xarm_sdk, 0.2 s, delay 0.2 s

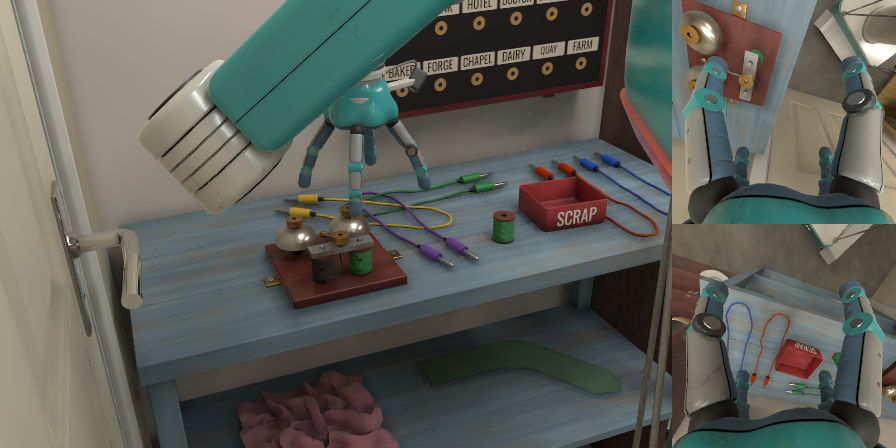R 482 15 981, 0 0 -100, 0 100 0, 126, tips 0 -73 123, 72 0 123, 0 72 123, -72 0 123. L 301 446 981, 0 0 -100, 0 -100 0, 126, tips 0 73 123, 73 0 123, 0 -73 123, -73 0 123. Base. Camera -477 337 1324, 88 16 -45, 16 -99 -5
right.set_servo_cartesian([482.5, 14.7, 980.8, -180.0, 0.0, 180.0])
right.set_gripper_position(850)
right.move_thumb(0.0, -72.5, 123.2)
right.move_index(72.4, 0.0, 123.3)
right.move_middle(0.0, 72.4, 123.3)
right.move_ring(-72.4, 0.0, 123.3)
left.set_servo_cartesian([301.4, 446.1, 981.1, 180.0, 0.0, 0.0])
left.set_gripper_position(850)
left.move_thumb(0.0, 72.7, 123.1)
left.move_index(72.8, 0.0, 123.1)
left.move_middle(0.0, -72.8, 123.1)
left.move_ring(-72.8, 0.0, 123.1)
base.move(0.0, 0.0, 0.0)

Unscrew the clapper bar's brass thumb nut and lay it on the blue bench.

right.set_servo_cartesian([483.7, 14.1, 980.1, -180.0, 0.0, 180.0])
left.set_servo_cartesian([302.6, 445.4, 980.9, 180.0, 0.0, 0.0])
base.move(69.1, 1.5, -4.7)
